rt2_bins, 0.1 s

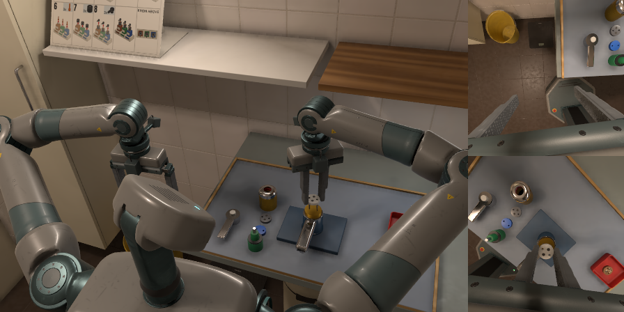R 532 -179 143, 0 0 -100, 49 -87 0, 33. L 401 227 175, 0 0 -100, 0 -100 0, 128. Camera -311 -288 965, 73 28 -62, 29 -95 -8

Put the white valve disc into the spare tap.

0 128 128 126 128 128 128 255 128 128 128 128 128 128 0
